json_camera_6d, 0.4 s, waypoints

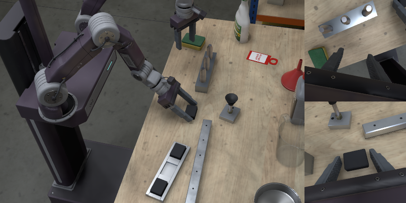R 152 36 1671, 73 58 37, -28 74 -61, 72. L 134 -239 1716, 7 65 76, -78 51 -36, 59. Camera 1321, -7 -65 -76
{"right": {"position": [0.152, 0.036, 1.671], "rotation": [0.624, -0.341, -0.703, -0.281, 0.741, -0.610], "gripper": 0.072}, "left": {"position": [0.134, -0.239, 1.716], "rotation": [0.618, 0.569, -0.543, -0.783, 0.509, -0.358], "gripper": 0.059}}

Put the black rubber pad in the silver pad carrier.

{"right": {"position": [0.150, 0.022, 1.652], "rotation": [0.708, -0.271, -0.653, -0.281, 0.740, -0.611], "gripper": 0.072}, "left": {"position": [0.134, -0.239, 1.715], "rotation": [0.618, 0.569, -0.543, -0.783, 0.509, -0.358], "gripper": 0.059}}
